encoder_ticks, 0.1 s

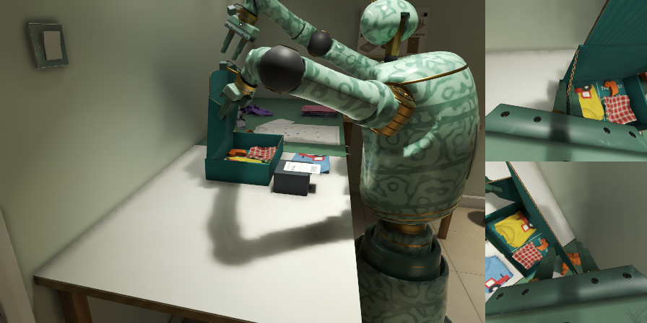R joints 129 -4 -67 41 115 -120 0, 662 0 1198, 48 12 -87, 88 -11 47, 41. L joints 135 48 -109 116 95 -79 -90, 593 195 1021, 64 -5 -77, -11 -99 -2, 2. Torso joints 211. Base. Camera 91 1106 1266, 40 -84 -37, -91 -42 0
3513,2003,1286,2514,3360,681,2048,41,3581,2589,806,3373,3133,1144,1021,2,211,0,0,2048

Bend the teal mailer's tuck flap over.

3506,1993,1290,2523,3378,646,2003,45,3580,2590,806,3374,3130,1145,1023,0,211,0,0,2048
